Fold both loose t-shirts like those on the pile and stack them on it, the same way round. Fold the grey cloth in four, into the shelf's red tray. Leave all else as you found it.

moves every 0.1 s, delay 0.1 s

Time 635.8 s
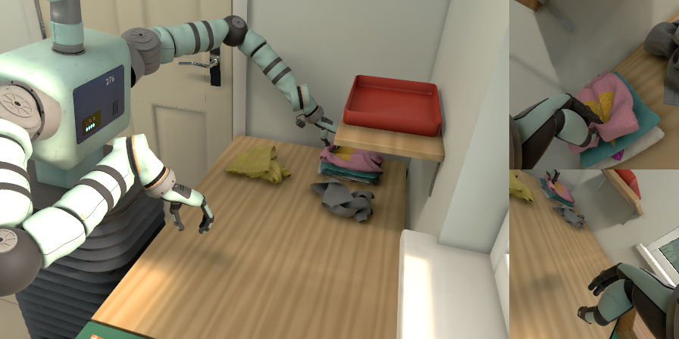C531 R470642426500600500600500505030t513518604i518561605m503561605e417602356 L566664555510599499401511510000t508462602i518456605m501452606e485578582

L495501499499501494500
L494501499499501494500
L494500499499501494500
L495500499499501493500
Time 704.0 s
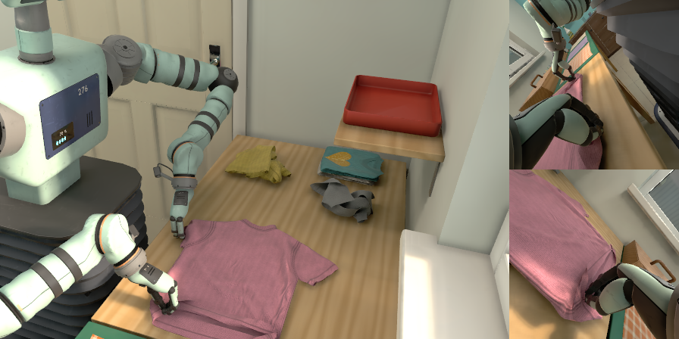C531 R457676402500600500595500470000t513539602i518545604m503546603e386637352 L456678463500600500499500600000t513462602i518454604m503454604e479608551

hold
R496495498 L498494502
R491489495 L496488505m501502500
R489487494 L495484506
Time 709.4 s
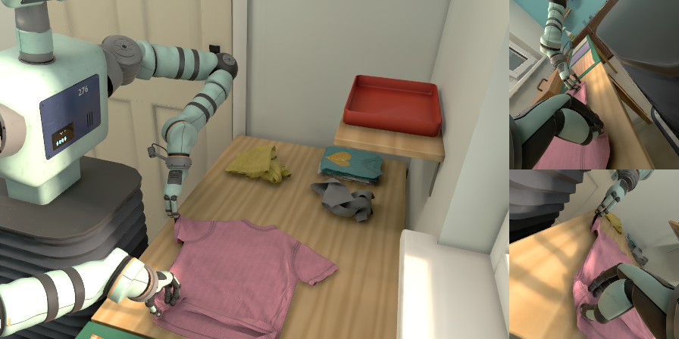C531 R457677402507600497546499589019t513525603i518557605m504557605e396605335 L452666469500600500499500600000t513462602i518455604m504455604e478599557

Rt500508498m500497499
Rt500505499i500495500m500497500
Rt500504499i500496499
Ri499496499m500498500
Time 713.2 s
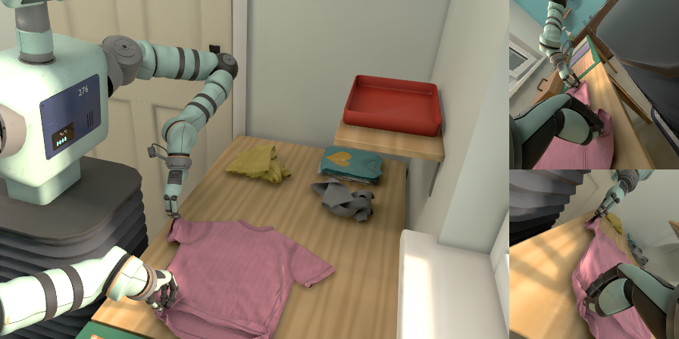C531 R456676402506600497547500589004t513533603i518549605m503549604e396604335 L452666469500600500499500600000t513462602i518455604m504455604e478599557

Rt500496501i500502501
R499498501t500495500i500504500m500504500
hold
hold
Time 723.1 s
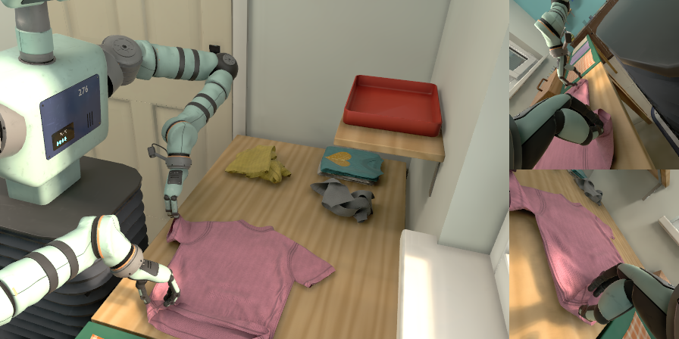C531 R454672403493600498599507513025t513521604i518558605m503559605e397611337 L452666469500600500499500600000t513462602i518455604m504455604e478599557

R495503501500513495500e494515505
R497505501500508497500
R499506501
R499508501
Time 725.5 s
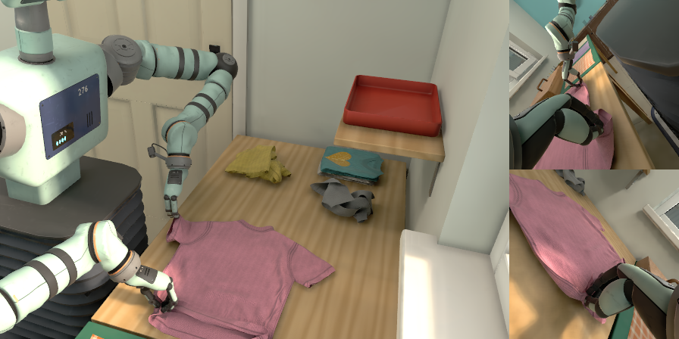C531 R455677404500600500600500495000t514536602i518547604m504550604e394619341 L452666469500600500499500600000t513462602i518455604m504455604e478599557

Rt500506498i500496499
Rm500498500
Rt500506498
R501496499
R502492499t500507498i499495499
R503490499m500498499
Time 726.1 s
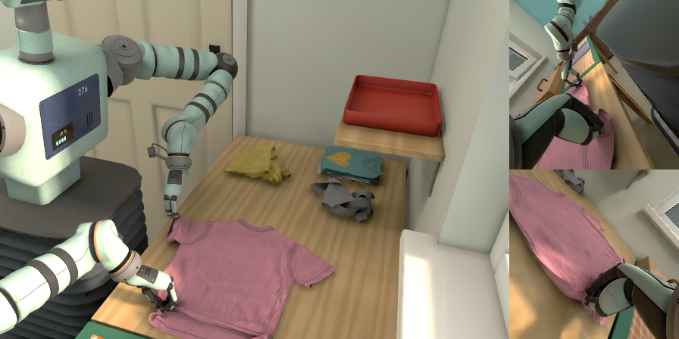C531 R455676403500600500600500495000t514536602i518548604m504548604e395618340 L452666469500600500499500600000t513462602i518455604m504455604e478599557

R503490499
R501493499t501508497i500494498
Ri500493498m500498500
hold
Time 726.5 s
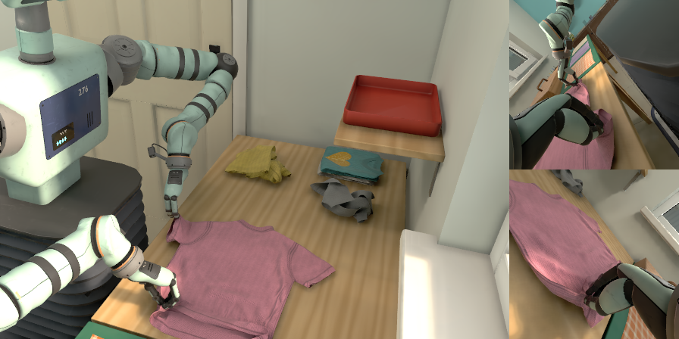C531 R456673403500600500600500495000t513536603i517547605m504546603e396616340 L452666469500600500499500600000t513462602i518455604m504455604e478599557

hold
Rt501508497
hold
R500498501500500501500 L502495500500500501500
R502496500500500503500i499493497 L508487498500500503500
R503494499500501504500m500498499 L514481496500500504500
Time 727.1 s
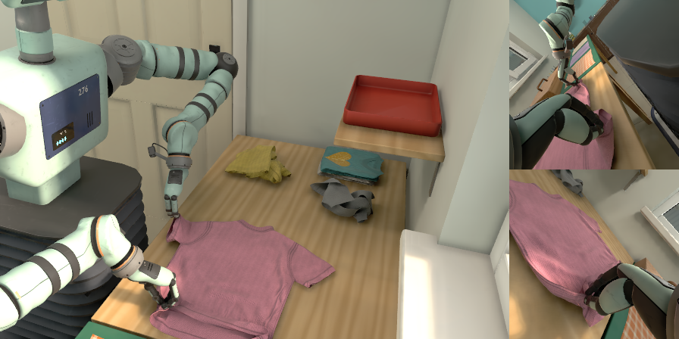C531 R456673403499600500600501495000t513537603i518547605m504546604e396616340 L453665469500600500499500600000t513462602i518455604m504455604e479598557

R504494498500501504500 L518480495500500505500
R505495499500501505500t501509497 L519481494500500505500
R505495499501501505500 L521483493500500504500
R505495499501501505500 L523485493500500505500t500503502i500501501m500501502
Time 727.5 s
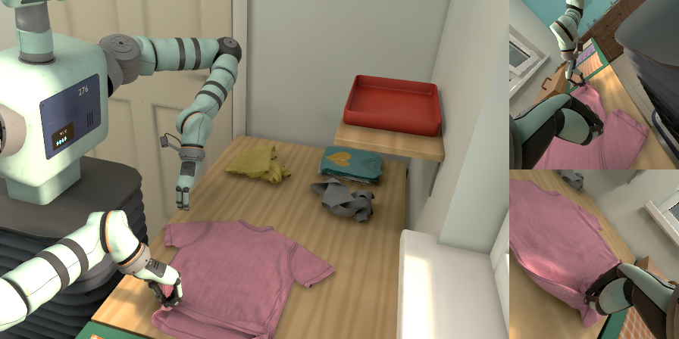C531 R458671402492600500600508494000t513537603i517547605m503545604e400614340 L460658466492600500499500600000t513462602i518455604m504456604e481586556

R505496498500501505500 L524487493500500505500t500502502i500502501m500502501
R505496498500501504500i500492497 L525489493500500504500i500503501m500502501
R505497498500501504500 L525491492500500504500t500498500i500503499m500501500
R505498499500500505500 L526493492500500505500t500494498i499505498m500502499
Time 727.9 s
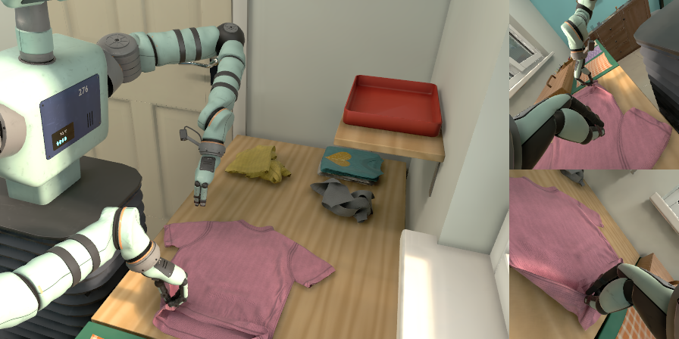C531 R461670402485599501599515493000t513537603i517548605m503545604e404612340 L471652463485599500500500600000t513464604i518455606m504457605e483576552

R504498500501500504500 L519496494500500504500t500496498m500501499
R501498500 Lt500497499
Lm500501500
hold
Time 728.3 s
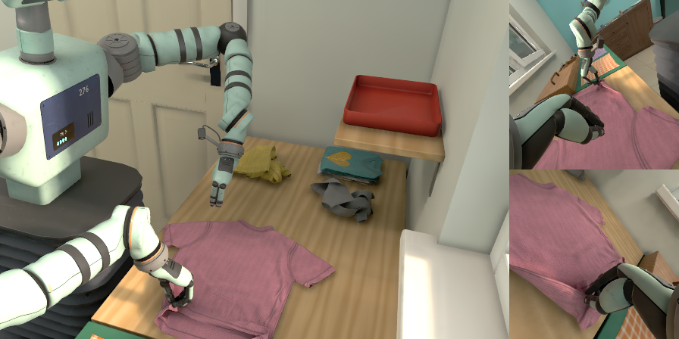C531 R463670401480598502598520492000t513537603i518548605m503545604e406611341 L480651461480598500500500600000t512464604i517456605m504458605e484576549

L499498500i500503499
L498500500
L490505502500498497500t501499500i500501500m500499500
L483509504501497495500t500502500i500499500m500497500
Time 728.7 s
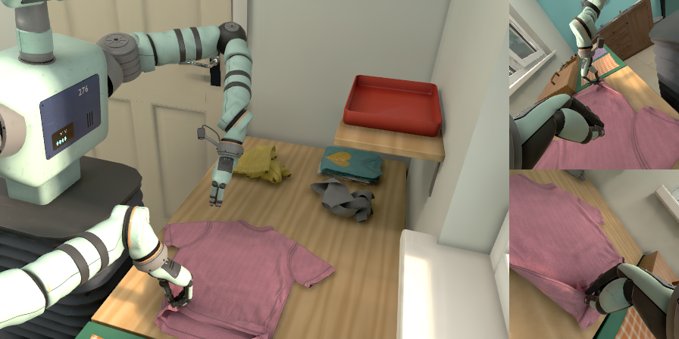C531 R462670401480598502598520492000t513537603i518548605m503545604e406611341 L479651461480598500500500600000t512464604i518456606m504458605e484576549

L479509504501497495500t500508501i500491501m500493500
L478510504500497495500t500504500i500498499m500496500
L479510504500497495500t500508500i500494499m500492500
L481510504500497495500t500502500i500500499m500498500
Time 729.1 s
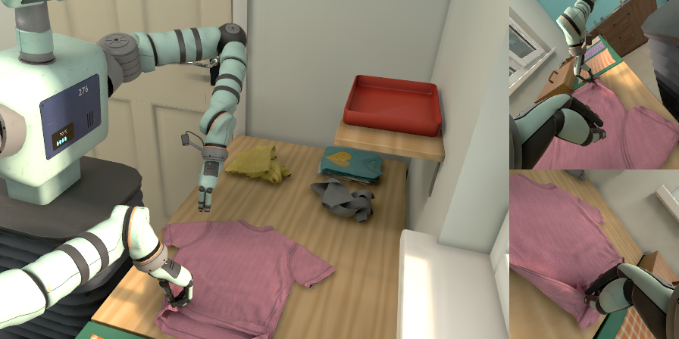C531 R462670401480598502598520492000t513537603i518548605m503545604e406611341 L471656462488599500495499600004t512469605i518451606m504453605e484577550

L481510504500497495500t500507500i500493500m500493500
L480510504500497494500t500503500i500497500m500497500
L480510504500497494500t500508500i500492500m500492500
L480511503500497495500t500502500i500498500m500498500
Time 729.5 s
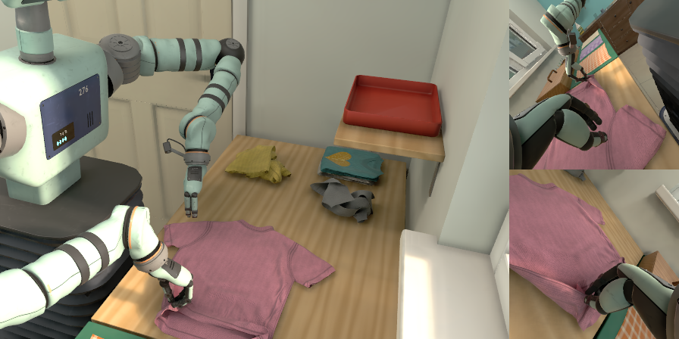C531 R462670401480598502598520492000t513537603i518548605m503545604e406611341 L463661464496600500490499599014t512474605i518447605m504447605e483589552

L481515503t500506500i500494500m500494500
L481519503t500502500i500498500m500498500
L481521504t500505500i500496500m500496500
L483520504i500497500
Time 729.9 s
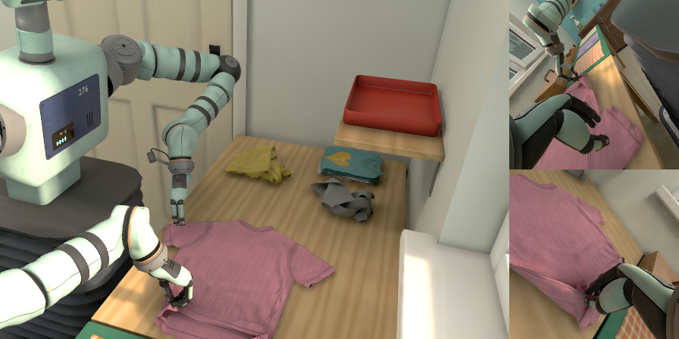C531 R462670401480598502598520492000t513537603i518548605m503545604e406611341 L455668465500600500487500599024t512479605i518442605m504442605e480601553

L489515502m500498500
L496510501
L499508500
L500507500
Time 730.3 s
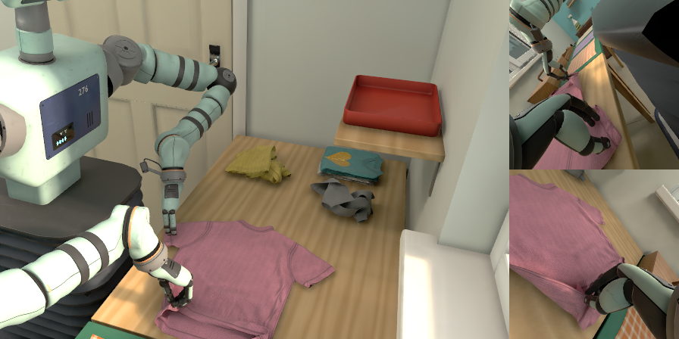C531 R462670401480598502598520492000t513537603i518548605m503545604e406611341 L450675466500600500487500599030t512482605i518439605m503440605e477609553

hold
L499501501t501498500
Lt501497500
Lt501490498i500505499m500502499
Lt502484496i500509498m500505499
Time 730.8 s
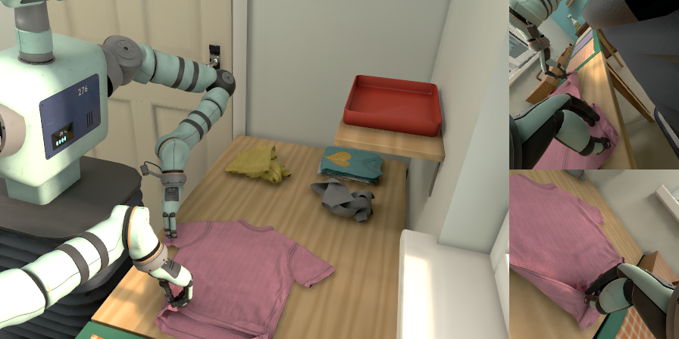C531 R462670401480598502598520492000t513537603i518548605m503545604e406611341 L450677466500600500487500599030t512482605i518439605m504440605e477610553

Lt502481495i500511498m500506499
Lt502482494i500512497m500507499
Lt501487496m500506499
Lt500494499
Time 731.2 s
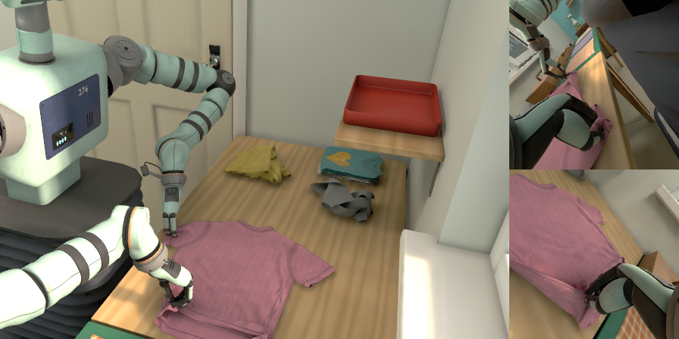C531 R462670401480598502598520492000t513537603i518548605m503545604e406611341 L450677466500600500487500599004t514464600i518449603m504446603e477610553

Lt500495499i499506499m500503500
Lt500497499i499505499
Lt500493498i499508498m500504500
Lt500494498
Lt501489495i500511496m500505498
Lt501488495i500512496m500506498
Lt501487494
Li499513495
Lt501486494m501506498
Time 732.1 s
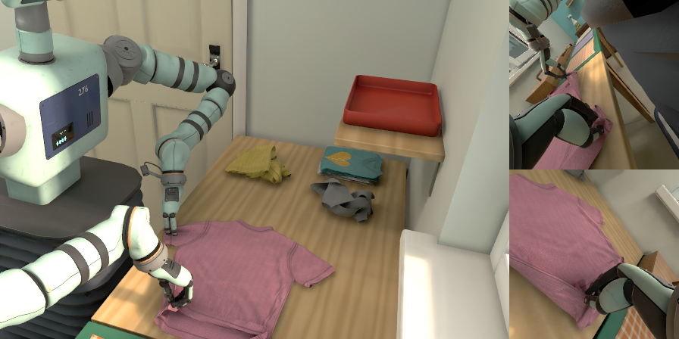C531 R462670401480598502598520492000t513538603i518548605m503545604e406611341 L450677466500600500487500599000t514463601i517450604m503451604e477610553

hold
Li500514495
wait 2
Lt501485493m500506497
L501497500i499514494
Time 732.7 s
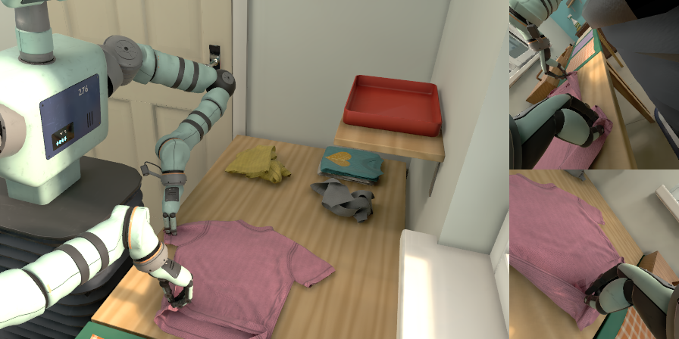C531 R462670401480598502598520492000t513538603i518548605m503545604e406611341 L450677466500600500487500599000t515463602i518450605m504452604e477610553

L503491500e505490498
L504486500e506486498
L504485499e506486499
L505485499m500506498
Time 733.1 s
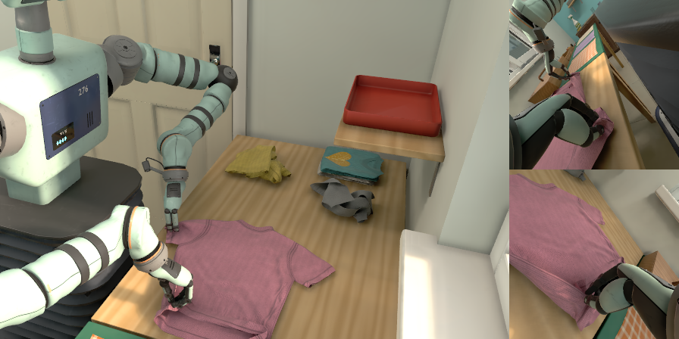C531 R462670401480598502598520492000t513538603i518548605m503545604e406611341 L452673466500600500487500599000t515463602i518450605m504452604e478607553

L505485499
L503489499
L501495500t501484493i499515494
hold
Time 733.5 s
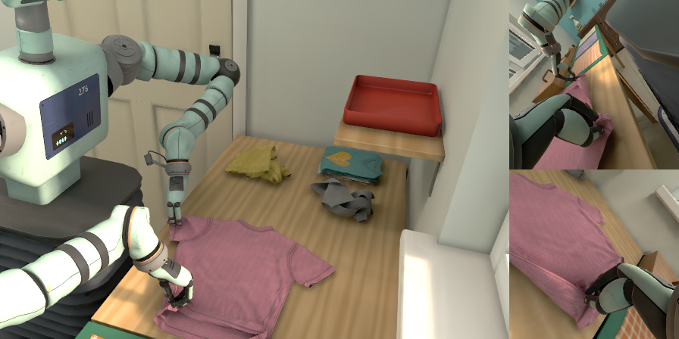C531 R462670401480598502598520492000t513538603i518548605m503545604e406611341 L454668465500600500487500599000t515463602i518450605m503453604e480602553

hold
Li498516494m500506497
Lt500484492
hold
L499499500t500483492m501506497
hold
Li498516493
hold
L499499500
hold
L501497500
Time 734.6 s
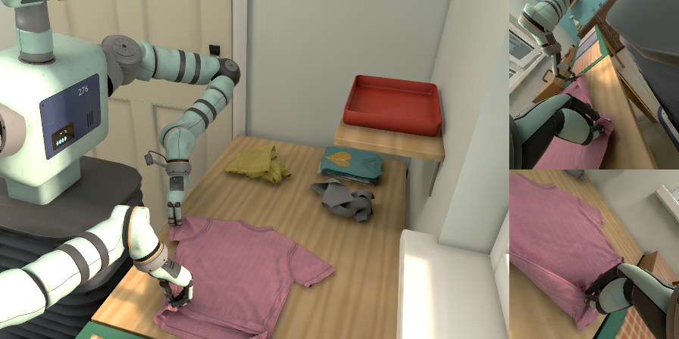C531 R462670401480598502598520492000t513538603i518548605m503545604e406611341 L454669465500600500487500599000t515462602i520451605m503454604e480602552

R501499500500501503500 L506489499500501502500
R502499500500502505500 L512482497499502505500
R502499500500501504500 L516480495499503505500
R502499499500500503500 L518481494500503505500
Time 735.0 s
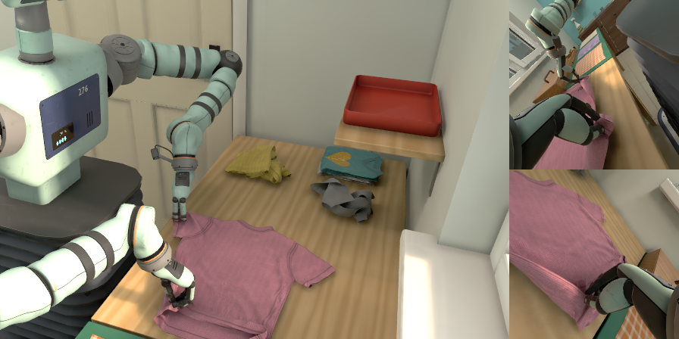C531 R463670401475597502596525491000t513538603i518548605m503545604e408610341 L458664464495600499489500599000t515462602i520451605m503454604e482596552

R502499499500500503500 L520483494500503505500
R501499499501500503500 L521485493499503505500
R501499499501500502500 L523488493499503506500
R502499500500500502500 L524490493500503506500
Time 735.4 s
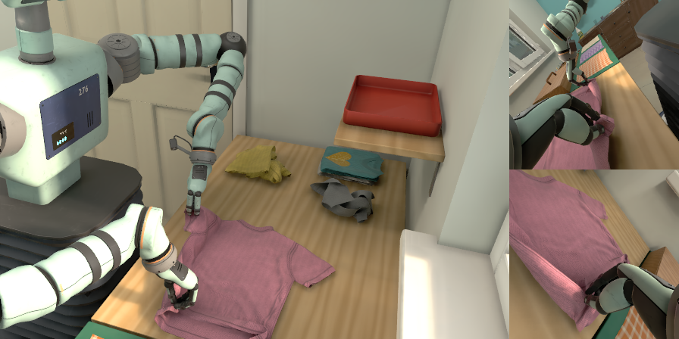C531 R464670400471596503595529491000t513538603i518548605m503545604e410609342 L467657461487599499494500600000t515462602i520451605m503454604e484582550

R502500500500500503500 L525492492500502505500
R502500500500500503500 L526495491500502504500e505488483
R502500500500500503500 L526497491500503504500e504505490
R501500499500500502500 L526499492500503505500e503520496
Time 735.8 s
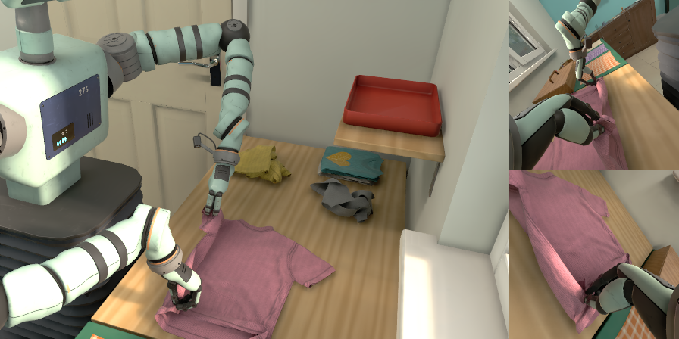C531 R465671400467594503594534491000t513538603i518548605m503545604e411609342 L479655457480598500498500600000t515462602i520451605m503454604e487572543

R501499500500500502500 L524502493500503505500
R502500500500500503500 L523505493500503505500
R502500500501500503500 L522506493500503505500
R502501499501500503500 L521508493500502505500
